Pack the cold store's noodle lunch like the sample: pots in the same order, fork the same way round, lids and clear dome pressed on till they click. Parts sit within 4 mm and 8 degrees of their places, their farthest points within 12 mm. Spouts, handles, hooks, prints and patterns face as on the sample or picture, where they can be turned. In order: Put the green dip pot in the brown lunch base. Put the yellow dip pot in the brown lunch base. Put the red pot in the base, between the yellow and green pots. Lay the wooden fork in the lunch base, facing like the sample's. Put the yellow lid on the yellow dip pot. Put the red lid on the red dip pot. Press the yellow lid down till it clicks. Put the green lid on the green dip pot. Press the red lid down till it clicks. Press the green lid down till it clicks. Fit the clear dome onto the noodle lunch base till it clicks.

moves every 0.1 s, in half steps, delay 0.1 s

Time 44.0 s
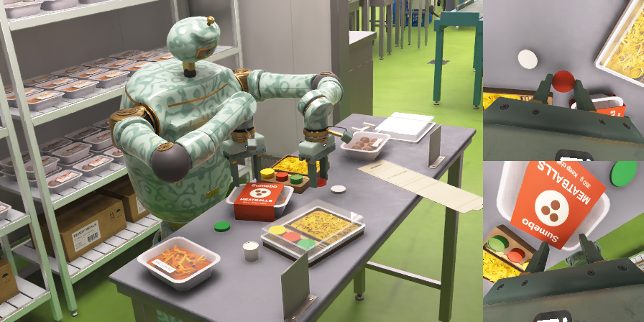C523 R490667601500600500412500452059e449624546 L540668598502600499436501423042e557620667

R452500413 L430494588501502502500
R452500413498498501500 L428494586501504502500
R454500414 L432496584
R457502419 L439496578504502502500
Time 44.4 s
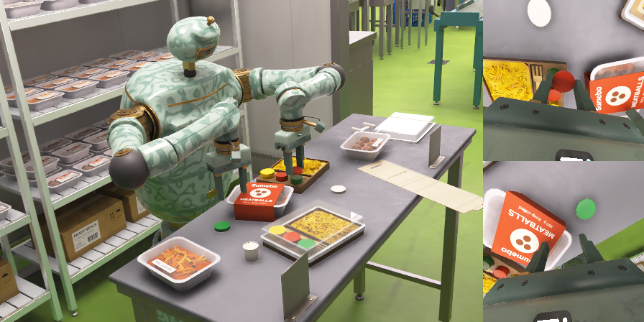C523 R479668581500600500413500451059e426622538 L524667617501600499434500425042e562616678

R466514435 L453496559
R475524453500498500500 L469498538
R488526476 L485500520
R497520493
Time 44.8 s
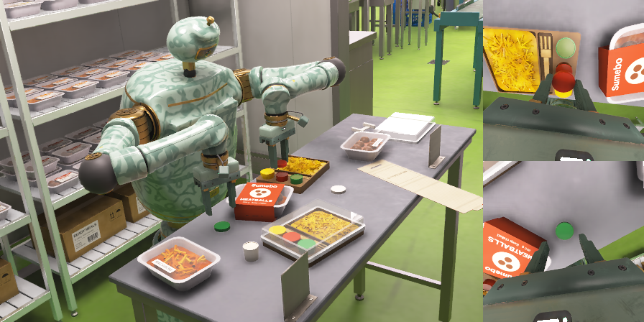C523 R472671569500600500413500451059e409623536 L516666628501600500433501425042e563612682

R500512500
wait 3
R498498501
hold
hold
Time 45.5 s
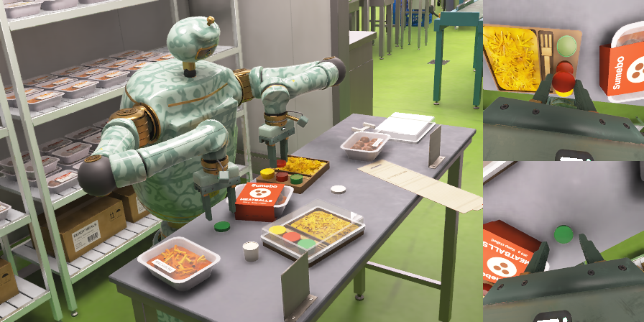C523 R472673568500600500413500451059e408624536 L515666628500600500434501425042e563612682

L503510497
R500502500 L505520493
R500510500 L507524492
R500520500 L505526493
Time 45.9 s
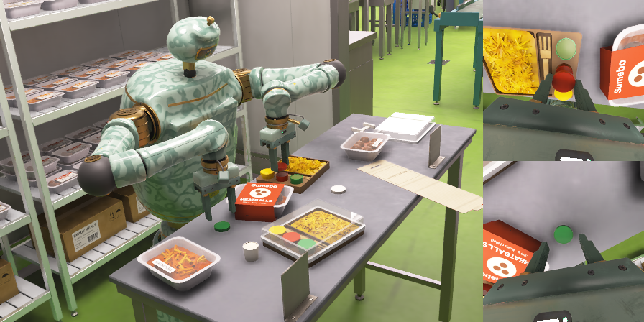C523 R472674568500600500413500451059e408624536 L516669627500600501434501425042e563614682

R498532501 L503522497
R498538501500502500500 L500518500
R500530500 L500512500
R500518500 L500510500
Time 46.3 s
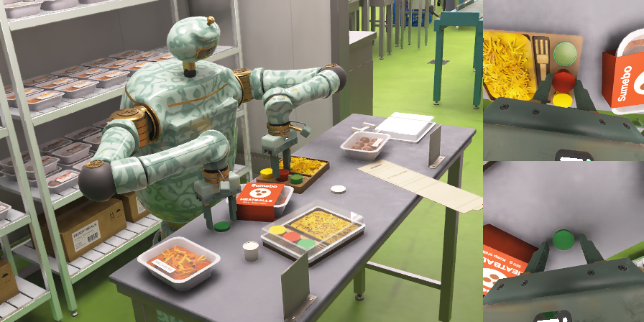C523 R472681568499600500413499451059e408628536 L517673626501600500434501425042e563618681

R500508500
hold
hold
hold
L498504501
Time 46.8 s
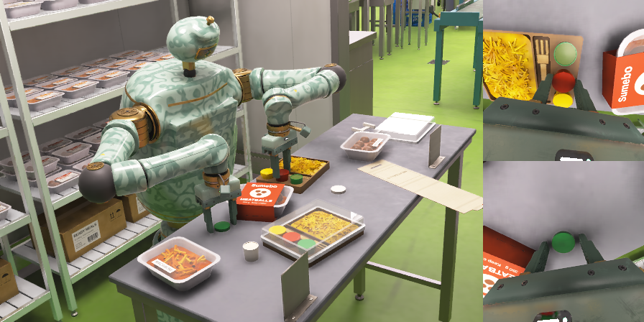C523 R472683568499600500413499451059e408629537 L517673626501600501434501425042e563618681

L500500500
L501496502
L500494503
L500498503
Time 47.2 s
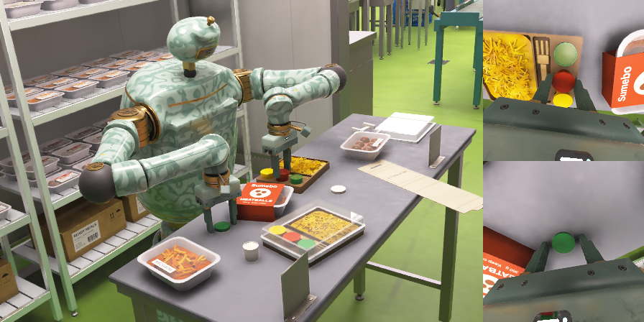C523 R472683568499600500413499451059e408629537 L517673626500600500434501425042e563618681

L500506500
L500508500
L500510503
hold
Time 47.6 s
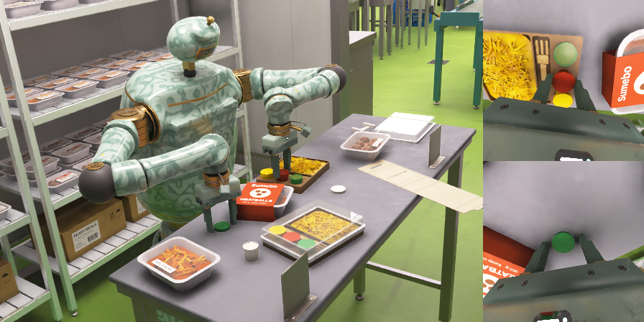C523 R472683568499600500413499451059e408629537 L517673626500600500434500425042e563618682

L501510502
hold
hold
L501504502
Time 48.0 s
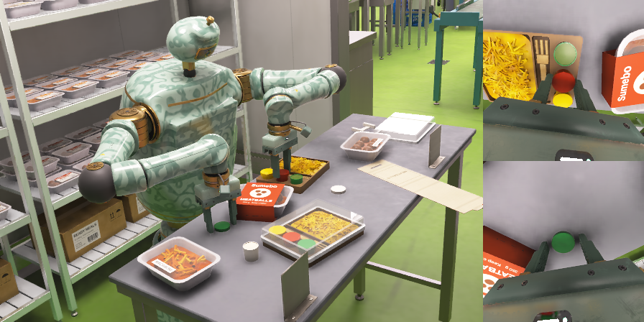C523 R472683568499600500413499451059e408629537 L517673626500600500434500425042e563619682

L498498501503500497500
L497494500508500494500
L497490500510500490500
L497490500510500490500
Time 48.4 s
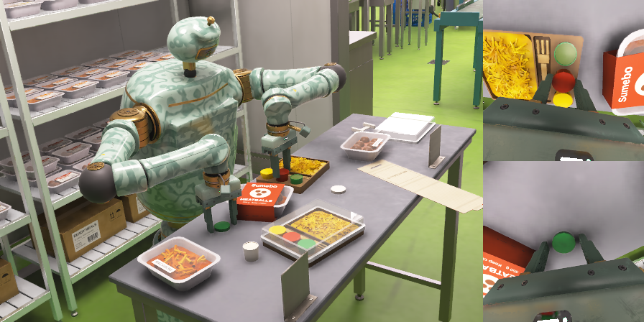C523 R472683568499600500413499451059e408629537 L517673626503600503434505425042e563617680

L497496500511500491500
L499500498
L500504500
L500506503
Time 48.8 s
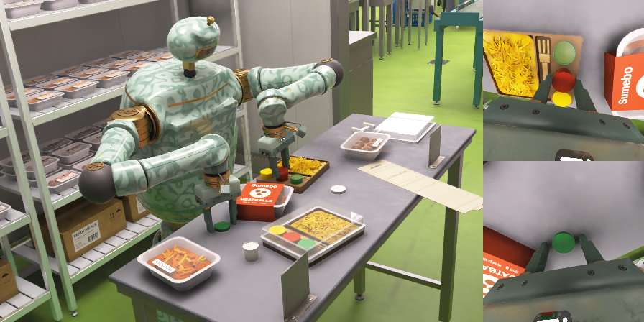C523 R472683568499600500413499451059e408629537 L517672626508599509434512426042e560612675

L498506501
L500502500
L501500502
L501500504
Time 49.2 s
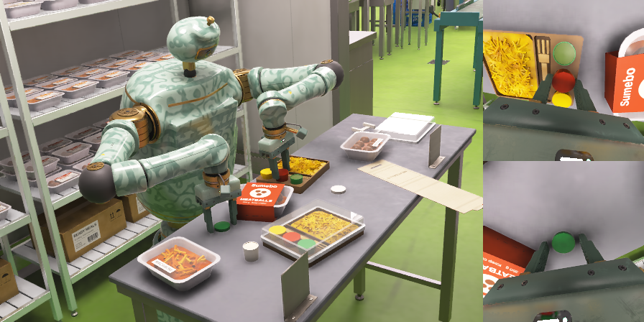C523 R472683568499600500413499451059e408629537 L517673626508599509434512426042e560613675

L501500504
hold
hold
L500500503498500501500
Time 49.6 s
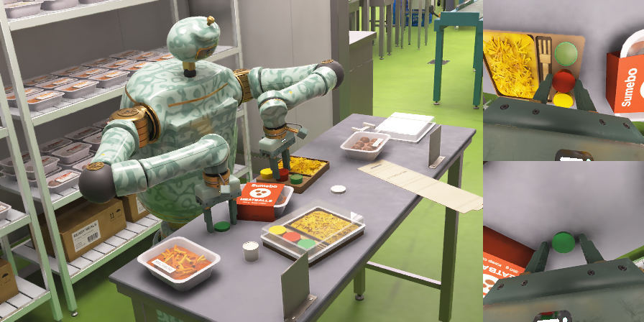C523 R472683568499600500413499451059e408629537 L517673626508599509434512426042e560613675

L500502503495500504500
L500504500491500508500
L500506500489500509500
L500504500491500508500
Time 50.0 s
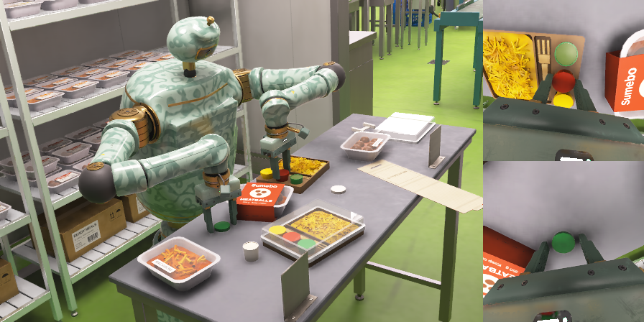C523 R472683568499600500413499451059e408629537 L517674626504600504434506425042e562615678

L498502501494500505500
hold
L498500501498500501500
hold
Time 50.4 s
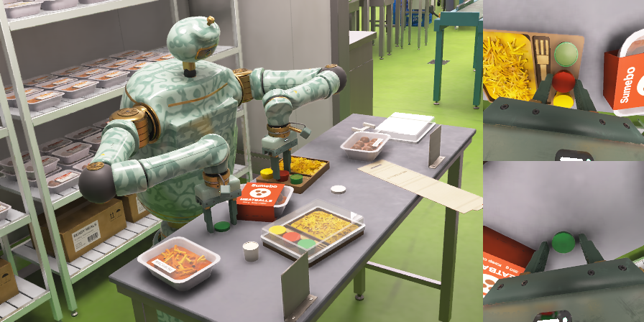C523 R472683568499600500413499451059e408629537 L517674626501600500434501425042e563618681

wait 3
L498502501
hold
hold
R498500501500500500480 L498502501500500500510
L498502501500500500508
R500498500
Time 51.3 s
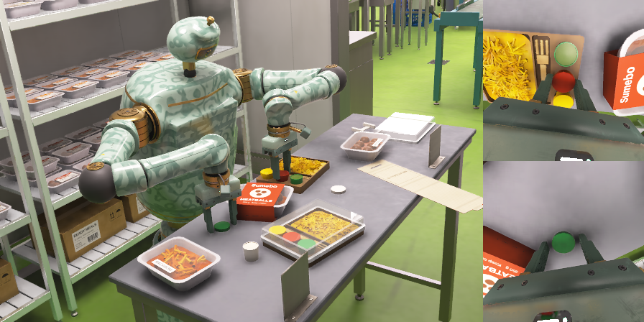C523 R472683568499600500413499451050e408629537 L517675626501600500434500425051e563619682

hold
hold
hold
L498490501
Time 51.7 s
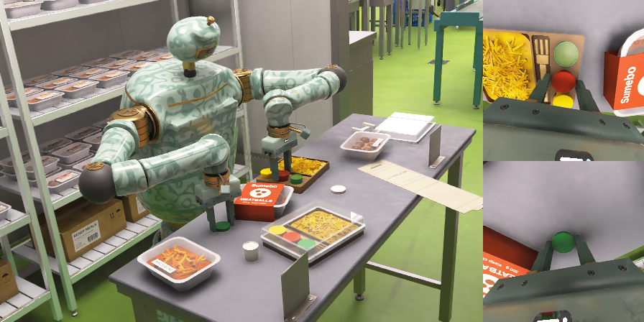C523 R472683568499600500413499451042e408629537 L517675627501600500434500425050e563619682

L498482501
L500480500
L500482500
L500488500
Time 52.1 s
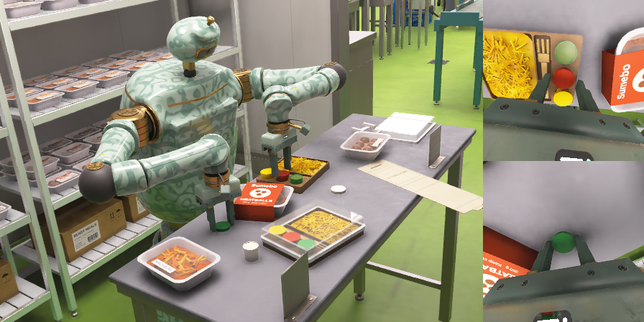C523 R472683568499600500413499451042e408629537 L517671626501600500434500425050e563617682

hold
hold
L500500503500500500463
hold
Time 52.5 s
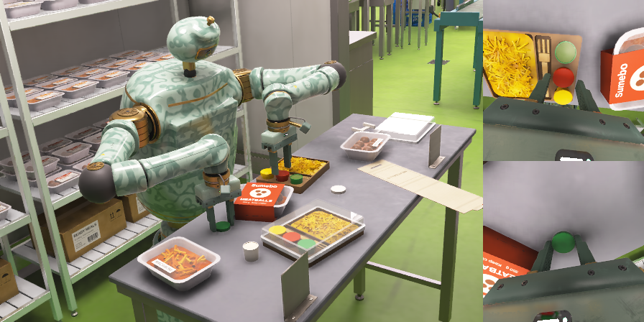C523 R472683568499600500413499451042e408629537 L517671626501600500434500425047e563616682

hold
hold
hold
L500506500
L499512498
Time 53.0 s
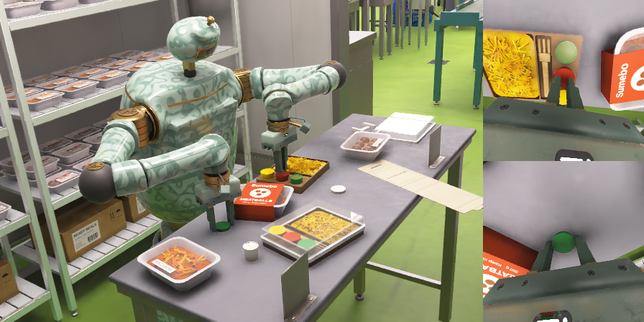C523 R472683568499600500413499451042e408629537 L517671627501600500434500425013e563616682

L499522498
L500526500
L500530500e502532499
L500536500
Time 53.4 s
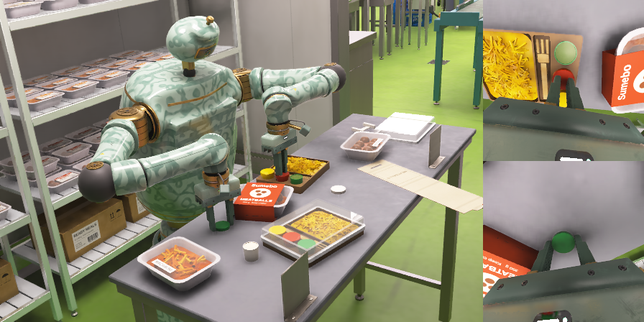C523 R472682569500600500413500451042e408629537 L517673626501600499434500425013e563617682

hold
L501536502
hold
hold
R502488499 L501524502
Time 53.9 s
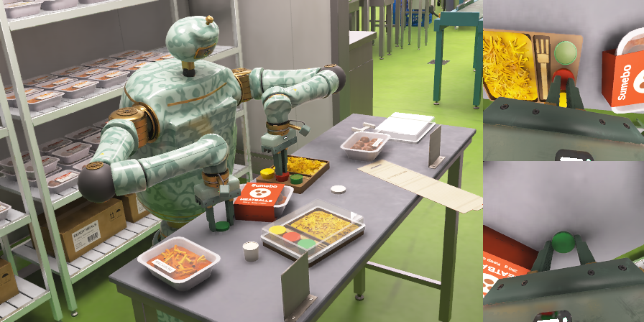C523 R472683569500600500413500451042e408629537 L517673626501600499434500425013e563619682

R502472499 L503510500
R499452496 L513490500501502502500
R491438492498498501500 L531470500
R471444483498496501500 L557466500500504500500
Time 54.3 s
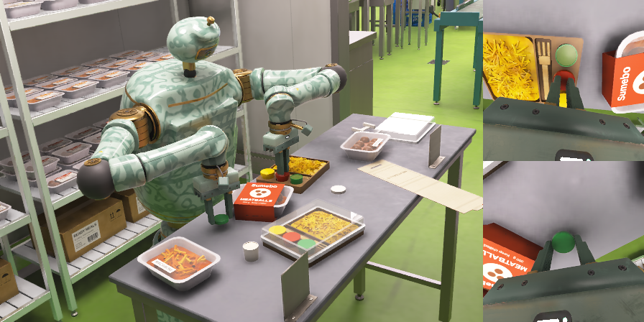C523 R472675568500600500413500451042e407626536 L519671626500600500433500426013e564618682

R449460469500494500500 L581480501499506498487
R431478456500490500500 L594494498499506498500
R419490447500488500500 L601498498500506500500
R415494446500488500500 L602498499500506500500
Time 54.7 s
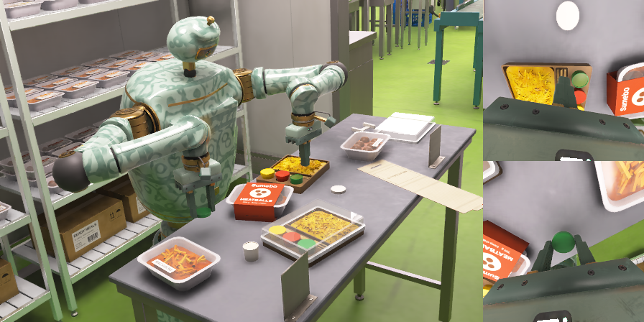C523 R459667560500600500416500446042e394622538 L538667626500600500430500429000e566618691

R415494446498488501500 L604498501499506498500
R416494447500488503500 L605500500499506498500
R423496449500490503500 L605500500500506497500
R443498461498492501500 L602500499500508497500
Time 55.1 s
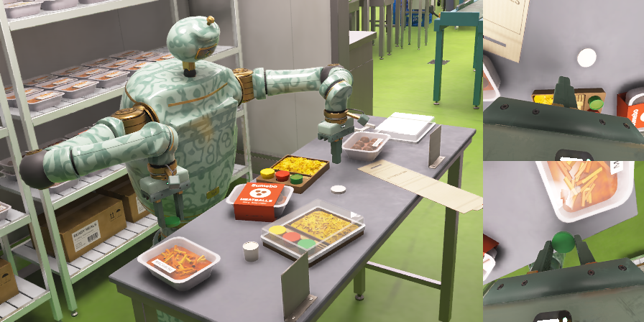C523 R441666548500600501421501438042e371622547 L561667627500600500427500432000e567622698

R463498476 L604500498499508498500
R481498490 L601500498499506498500
R495500497 L591500498499506498500
L568498499
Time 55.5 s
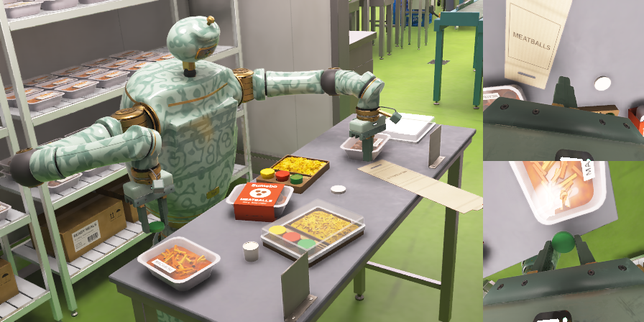C523 R434666544500600500423500436042e363623553 L586668627499600500423500437000e567625695

R500500500500498500500 L544498500500502497500
L520498499
R500500500500500500500
hold
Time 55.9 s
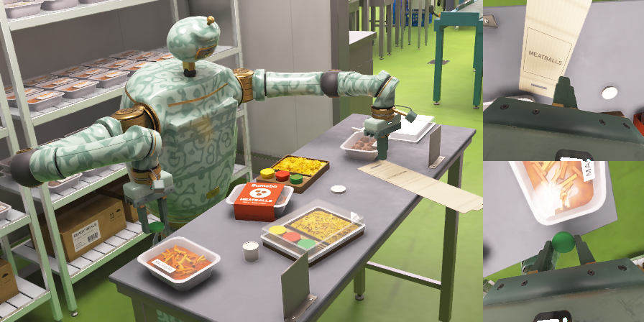C523 R434666543500600500423500436042e363623553 L592667627500600501422501437000e567625693

L500500500
B500501501
B500506503
B501515507
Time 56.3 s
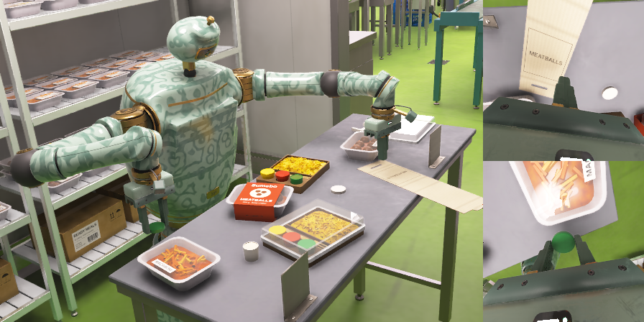C523 R434666544500600500423500436042e364623553 L592668627501600501422501437000e567625693

B502525513
B502535518
B503544522
B503552526
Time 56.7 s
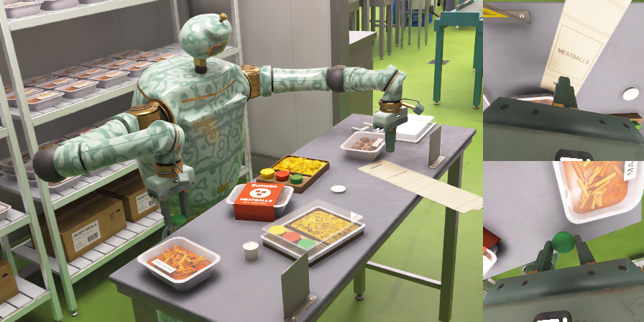C523 R449666553500600500426500432042e375623558 L603668644501600501425501434000e573625706

B503558529
B503561531
B503564533
B503565533
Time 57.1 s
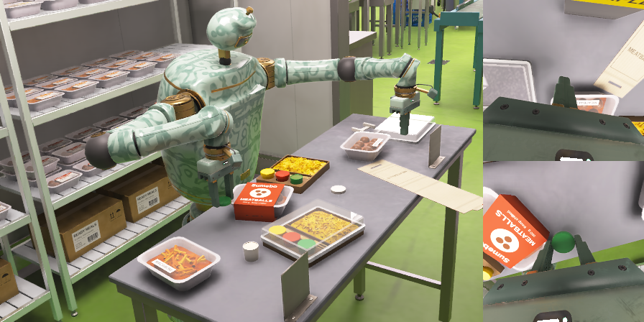C523 R478666575500600500433500426042e403623572 L623668679501600501432501427000e587625737

R499498503 B503564532
B503562531
B502556529
B502550526
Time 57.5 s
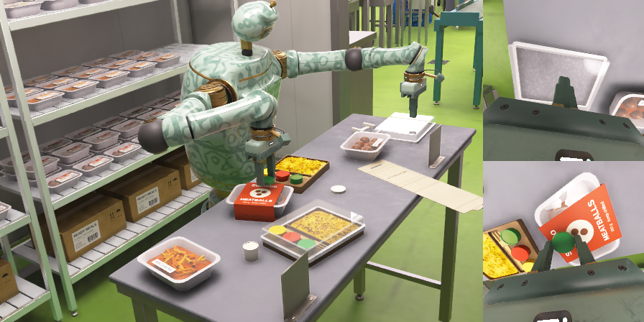C523 R507666602499600500441500420042e433623591 L641668720500600500439501421000e599625774

B502543521
B502534517
B502524512
B501514507
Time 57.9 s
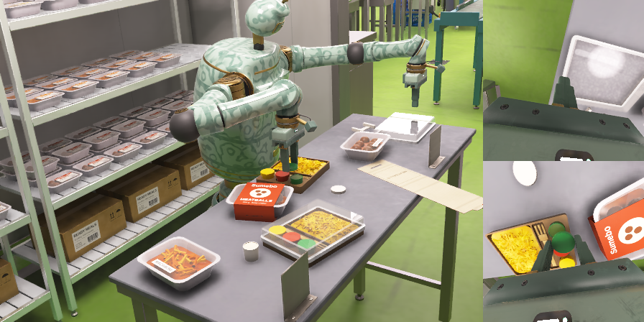C523 R523666620499600500446499416042e452623606 L650668746500600500444500417000e605625800

hold
hold
hold
hold
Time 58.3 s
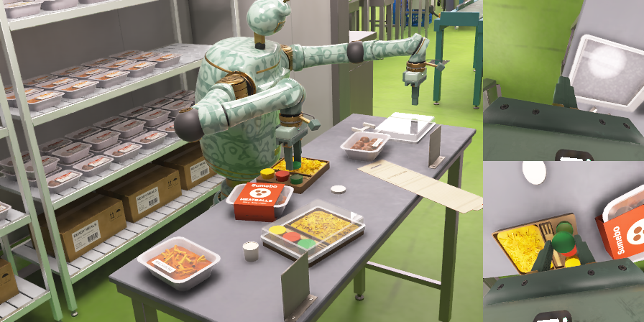C523 R525666621500600500446500416042e455623609 L650668748500600501445501417000e606625804

hold
hold
hold
hold
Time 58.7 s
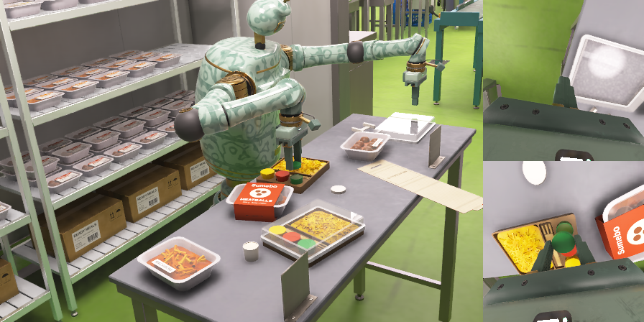C523 R525666621500600500446500416042e455623609 L650668748500600501445501417000e606625804

hold
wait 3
R501508497
R503518492
R505524490
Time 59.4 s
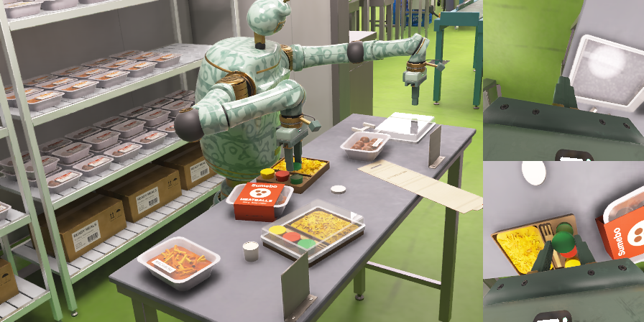C523 R525667621500600500446500416042e455623609 L650668749500600501445501417000e606625804

R505528490
R502524495
R500516500500500500500
R498512501
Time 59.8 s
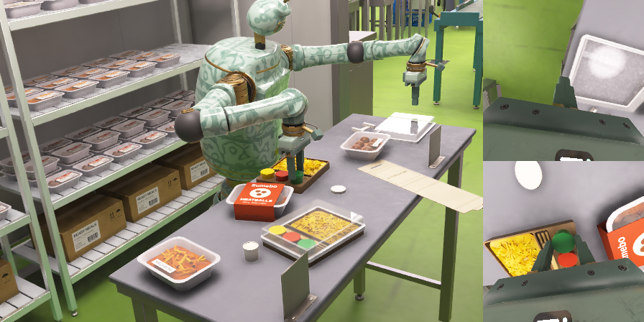C523 R526673619499600500446500416042e455623609 L650668748500600501445501417000e606625804

R500508500
hold
hold
hold
R498500501500500500510
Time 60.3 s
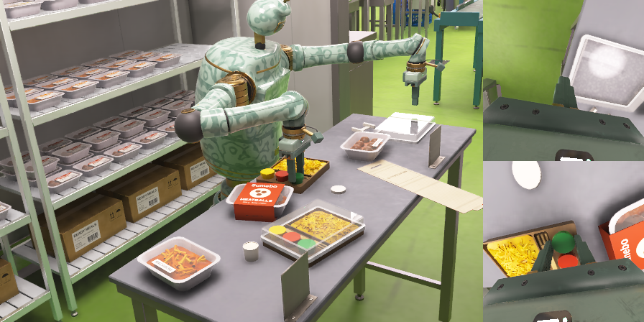C523 R526674619499600500446500416042e455623609 L650668748500600501445501417000e606625804

R498500501500500500508
hold
hold
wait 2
R500490500
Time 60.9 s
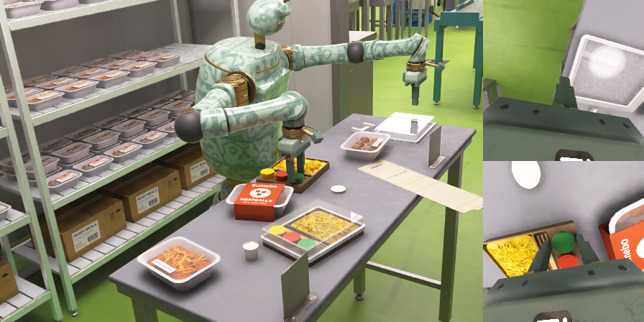C523 R526674619499600500446500416050e455623609 L650668748500600501445501417000e606625804

R500484500
R499482503
R499482503
R500488500
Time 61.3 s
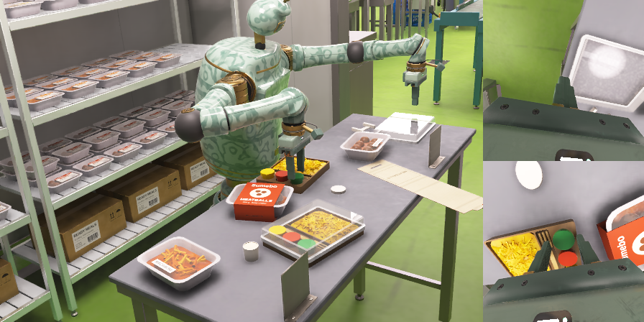C523 R526671619499600500446500416050e455623609 L650668748500600501445501417000e606625804

hold
hold
R498500501500500500463
hold
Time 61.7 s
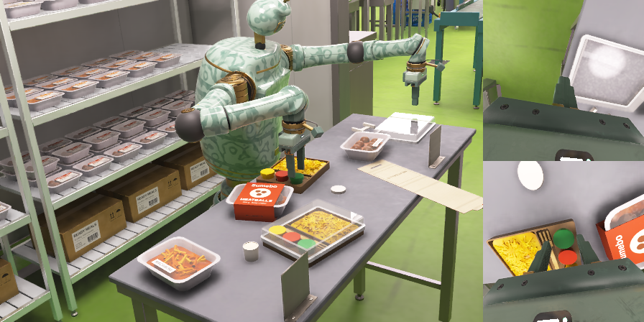C523 R526670619499600500446500416044e456623609 L650668748500600501445501417000e606625804

hold
hold
hold
R498506501
R498514501
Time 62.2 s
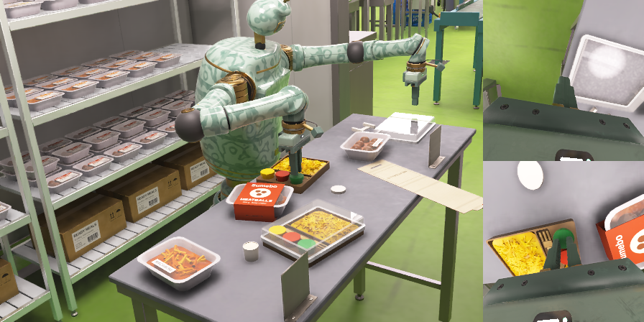C523 R526671619499600500446500416013e456623609 L650668748500600501445501417000e606625804

R500520500
R500524500
R499528498
R499534498
